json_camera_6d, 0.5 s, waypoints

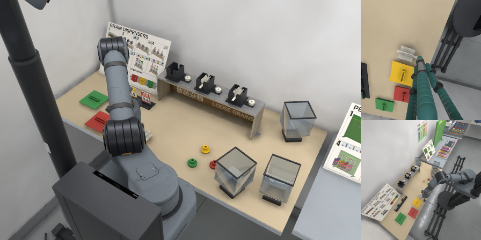R -198 70 1494, 10 64 76, 43 66 -61, 24. Base. Camera 1164, -1 -72 -69
{"arm": {"position": [-0.198, 0.070, 1.494], "rotation": [0.897, -0.389, 0.212, 0.432, 0.664, -0.610], "gripper": 0.024}, "base": [0.000, 0.000, 0.000]}

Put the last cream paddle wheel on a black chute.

{"arm": {"position": [-0.197, 0.104, 1.538], "rotation": [0.901, -0.384, 0.205, 0.424, 0.670, -0.609], "gripper": 0.024}, "base": [0.000, 0.000, 0.000]}
